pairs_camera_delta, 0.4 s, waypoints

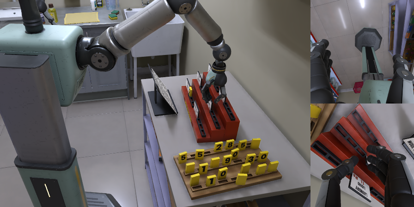R 270 -21 1266, -5 84 54, -85 -32 41, 17, tips 0 -17 145, 23 18 147, 0 18 147, -23 18 147. L -553 -364 1318, 0 82 57, 100 5 -8, 126, tips 0 76 145, 23 -74 147, 0 -74 147, -23 -74 147. Base. Camera 890, 0 -82 -57

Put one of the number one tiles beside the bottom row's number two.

R: position x=-39 y=+99 z=-107 rotation rx=-2.3 ry=+15.6 rz=+11.9 grip=+1 thumb thumb_x=+0 thumb_y=+0 thumb_z=+0 index index_x=+0 index_y=+1 index_z=+0 middle middle_x=+0 middle_y=+0 middle_z=+0 ring ring_x=+0 ring_y=+1 ring_z=+0 | L: position x=+0 y=+0 z=+0 rotation rx=+0.1 ry=+0.0 rz=+0.0 | base forward=+0 left=+0 turn_left=+0.0
